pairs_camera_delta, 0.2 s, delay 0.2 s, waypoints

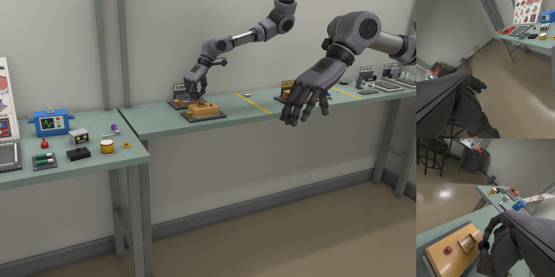R -50 -173 1608, -3 91 42, -69 28 -67, 9, tips 16 28 108, 22 60 110, 5 44 66, -12 42 59, -27 39 54. L 233 -58 902, -3 91 42, 90 -16 41, 96, tips 15 12 123, 26 -105 124, 5 -106 125, -16 -106 122, -40 -102 103. Base. Camera 587, 3 -91 -41

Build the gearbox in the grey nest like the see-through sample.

R: position x=+54 y=-2 z=-13 rotation rx=+0.1 ry=-12.1 rz=-5.8 grip=-9 thumb thumb_x=+1 thumb_y=+5 thumb_z=-1 index index_x=+0 index_y=-5 index_z=-2 middle middle_x=+0 middle_y=+1 middle_z=-2 ring ring_x=+0 ring_y=+0 ring_z=-2 little little_x=+0 little_y=+1 little_z=-2 | L: position x=+0 y=+0 z=+0 rotation rx=-0.1 ry=+0.0 rz=+0.0 | base forward=+0 left=+0 turn_left=+0.0
